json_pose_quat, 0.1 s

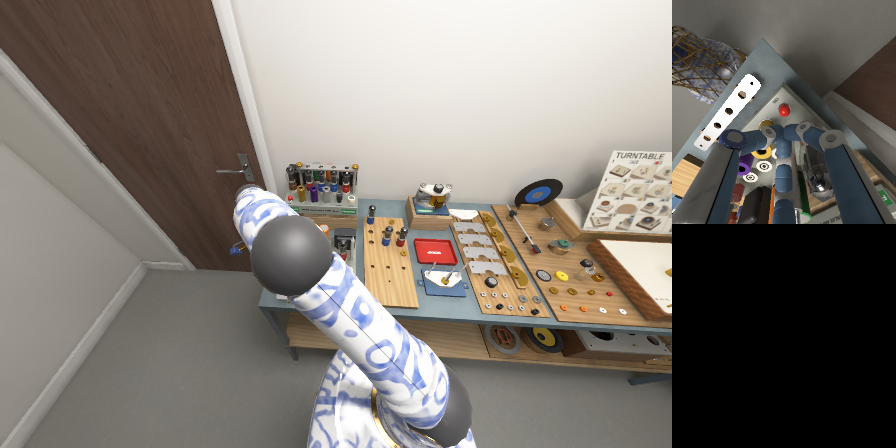R 416 380 998, 0 -1 -100, 97 22 0, 0, tips 0 -8 144, 7 4 144, -6 4 144. Base. Head 3 48. Camera 19 156 1613, 67 4 -74, 5 -100 0
{"arm": {"position": [0.416, 0.380, 0.998], "rotation": [0.003, 0.623, 0.782, -0.003], "gripper": 0.000, "thumb": [0.000, -0.008, 0.144], "index": [0.007, 0.004, 0.144], "middle": [-0.006, 0.004, 0.144]}, "base": [0.000, 0.000, 0.000], "head": [0.055, 0.837]}

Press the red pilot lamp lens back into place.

{"arm": {"position": [0.416, 0.381, 0.973], "rotation": [0.003, 0.622, 0.783, 0.000], "gripper": 0.008, "thumb": [0.000, -0.012, 0.147], "index": [0.010, 0.006, 0.146], "middle": [-0.011, 0.006, 0.146]}}
